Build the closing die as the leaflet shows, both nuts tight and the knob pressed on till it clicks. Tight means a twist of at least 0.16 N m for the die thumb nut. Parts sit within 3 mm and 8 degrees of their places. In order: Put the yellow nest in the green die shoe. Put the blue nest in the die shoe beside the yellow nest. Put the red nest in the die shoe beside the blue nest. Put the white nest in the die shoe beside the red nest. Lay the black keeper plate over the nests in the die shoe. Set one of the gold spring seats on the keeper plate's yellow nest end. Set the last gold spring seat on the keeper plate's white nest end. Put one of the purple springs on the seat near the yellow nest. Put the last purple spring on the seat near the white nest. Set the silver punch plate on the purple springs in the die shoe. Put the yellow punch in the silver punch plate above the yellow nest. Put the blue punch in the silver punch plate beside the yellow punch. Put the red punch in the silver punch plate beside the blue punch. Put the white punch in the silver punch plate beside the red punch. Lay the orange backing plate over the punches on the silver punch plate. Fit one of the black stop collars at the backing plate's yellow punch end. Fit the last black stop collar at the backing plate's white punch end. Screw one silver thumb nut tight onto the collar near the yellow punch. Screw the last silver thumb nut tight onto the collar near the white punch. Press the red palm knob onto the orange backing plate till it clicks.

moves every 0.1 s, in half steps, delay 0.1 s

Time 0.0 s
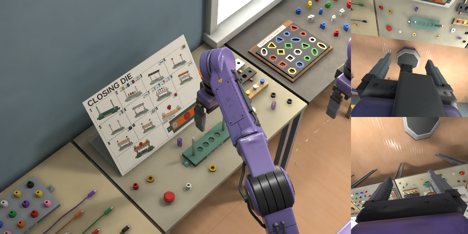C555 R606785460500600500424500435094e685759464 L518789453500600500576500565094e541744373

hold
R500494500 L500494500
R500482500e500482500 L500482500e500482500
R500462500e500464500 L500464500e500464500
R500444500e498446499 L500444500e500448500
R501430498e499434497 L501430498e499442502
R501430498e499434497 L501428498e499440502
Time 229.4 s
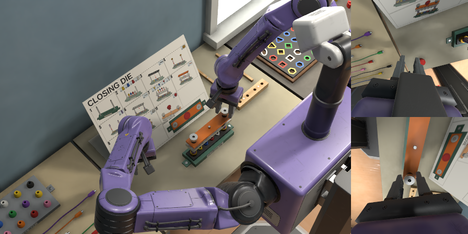C555 R530846499500600500403500525036e580724502 L463845445500600500597500524026e460757368

R499500502499338502500e536538581
R499500502499336502500
R499500502502336501500e536548577
R500500500502336501500
R500498500502338501500e533556569
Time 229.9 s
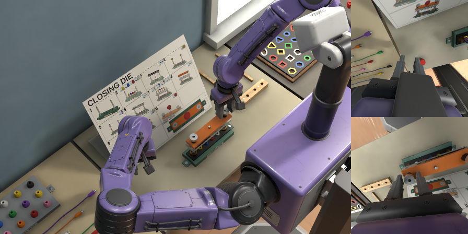C555 R530846499500600500432500427036e587732516 L463845445500600500597500524026e460757368

R500500500500338500500
R499500502500336500500
R499500502500336500500e528560551
R499500502500336500500
R500500500500336500500e526560544
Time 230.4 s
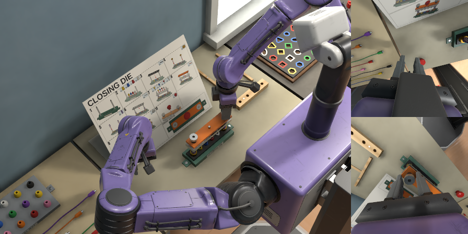C555 R530846499500600500531500405036e593742527 L463845445500600500597500524026e460757368

R500500500500336500500
R502500501500336500500e522556534
R502500501500338500500
R500500500499336502500e519552526
R500500500499336502500
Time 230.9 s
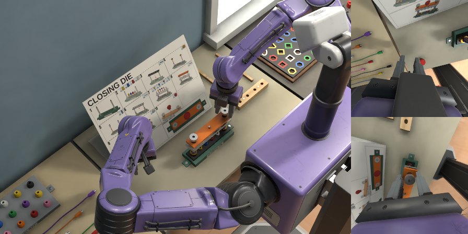C555 R530846499501600500598499481036e596752533 L463845445500600500597500524026e460757368

R500500500499336502500e517550521
R500500500500336500500
R500500500502336501500e514550517
R500500500502336501500
R500500500500336500500
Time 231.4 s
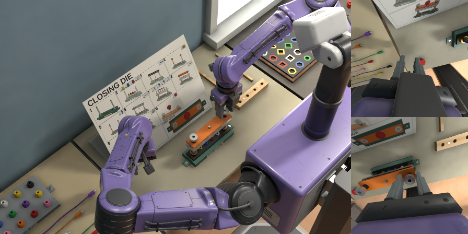C555 R530845499500600500564500577036e599761537 L463845445500600500597500524026e460757368

R500500500500344500500e514544513
R499500502500384500500
R500500500500430500500
hold
hold
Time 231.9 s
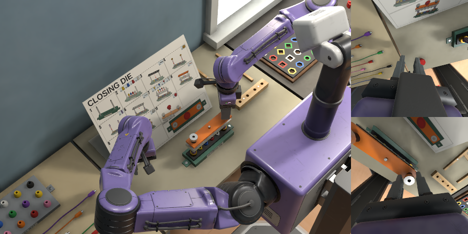C555 R530846499500600500488500599036e600767538 L463845445500600500597500524026e460757368

hold
hold
R502500501500500500464
hold
hold
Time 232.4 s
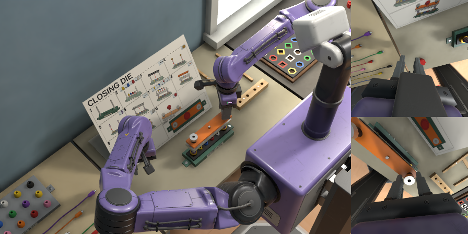C555 R530846499500600500486500599026e600767538 L463845445500600500597500524026e460757368

hold
R499500502500508500500
R499500502500546500500
R499500502500592500500
R499500502500632500500e492466492
